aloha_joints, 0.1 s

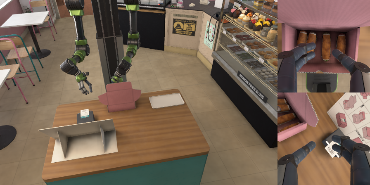R joints 13 4 100 37 -113 10, 553 -204 206, 57 36 -74, 79 -48 38, 36, tips 0 -27 146, 12 26 147, -12 26 146. L joints -20 0 93 35 -65 93, 519 15 116, 35 -1 -93, -4 -100 -1, 37, tips 0 27 145, 12 -26 147, -12 -26 147. Torso joints 781. Base. Camera 1808 10 1123, -78 10 -62, 16 99 -4
[-0.351, 0.003, 1.615, 0.619, -1.136, 1.617, 0.29, 0.000, 0.027, 0.145, 0.012, -0.026, 0.147, -0.012, -0.026, 0.147, 0.233, 0.078, 1.739, 0.639, -1.973, 0.175, 0.28, 0.000, -0.027, 0.146, 0.012, 0.026, 0.147, -0.012, 0.026, 0.146, 0.781, 0.000, 0.000, 0.000]

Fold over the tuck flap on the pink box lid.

[-0.198, -0.085, 1.787, 0.689, -1.350, 1.366, 0.29, 0.000, 0.027, 0.145, 0.012, -0.026, 0.147, -0.012, -0.027, 0.146, 0.099, -0.014, 1.987, 0.557, -1.929, 0.191, 0.29, 0.000, -0.027, 0.146, 0.012, 0.026, 0.147, -0.012, 0.026, 0.146, 0.781, 0.000, 0.000, 0.000]
